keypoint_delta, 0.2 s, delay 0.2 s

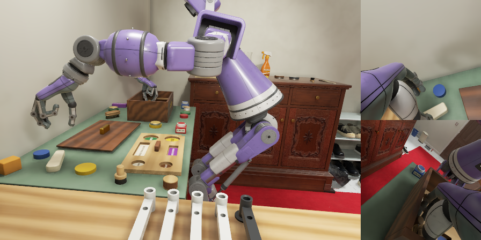R -167 260 1346, -3 100 -5, 100 3 -8, 15, tips 15 32 124, 24 62 125, 6 62 125, -10 43 55. L -334 196 640, -1 100 8, 97 -1 26, 45, tips 15 -13 125, 24 -74 126, 7 -73 125, -10 -41 66. Base. Camera 1072, 1 27 96, 100 -4 0

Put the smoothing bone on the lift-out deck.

R504431505488499502509500499t500494500i500504500m500506500r500498507 L499518473489501502508500507t500491499i500503499m500502499r500501500 B500500500
